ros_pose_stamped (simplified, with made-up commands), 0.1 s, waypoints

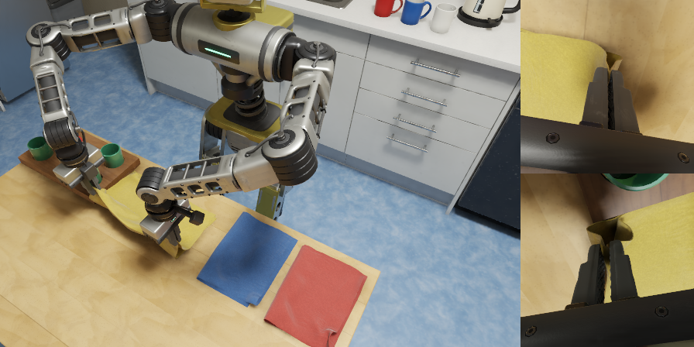R 418 -222 877, -9 0 -100, -99 5 9, 8. L 433 69 878, -8 0 -100, 100 -5 -8, 2. Base. Camera 807 524 1691, -60 -35 -72, -51 86 1
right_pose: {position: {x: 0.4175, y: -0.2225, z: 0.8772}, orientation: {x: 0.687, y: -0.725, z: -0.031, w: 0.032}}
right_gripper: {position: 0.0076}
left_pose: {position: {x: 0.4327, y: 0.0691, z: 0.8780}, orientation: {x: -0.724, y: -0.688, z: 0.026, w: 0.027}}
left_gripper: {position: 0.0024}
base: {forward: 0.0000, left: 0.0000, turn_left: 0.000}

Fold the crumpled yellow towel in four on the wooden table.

right_pose: {position: {x: 0.4423, y: -0.2214, z: 0.8470}, orientation: {x: 0.688, y: -0.725, z: -0.014, w: 0.016}}
right_gripper: {position: 0.0040}
left_pose: {position: {x: 0.4579, y: 0.0702, z: 0.8478}, orientation: {x: -0.725, y: -0.689, z: 0.018, w: 0.018}}
left_gripper: {position: 0.0011}
base: {forward: 0.0002, left: 0.0000, turn_left: 0.000}
